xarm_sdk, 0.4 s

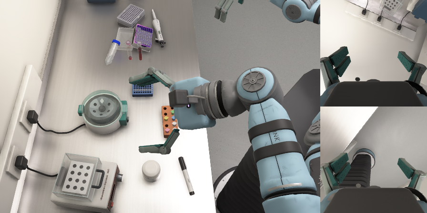R 552 -212 226, 0 0 -100, 0 -100 0, 120. L 352 445 488, 69 51 -51, -71 60 -37, 120. Camera 126 618 975, 36 -38 -85, -72 -69 0
right.set_servo_cartesian([552.0, -212.4, 226.4, -180.0, 0.0, 0.0])
right.set_gripper_position(850)
left.set_servo_cartesian([351.5, 445.0, 488.3, -144.2, 51.0, -100.7])
left.set_gripper_position(850)

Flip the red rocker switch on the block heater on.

right.set_servo_cartesian([552.3, -211.9, 226.5, -180.0, 0.0, 0.0])
left.set_servo_cartesian([392.2, 462.7, 442.9, -124.2, 23.4, -70.8])
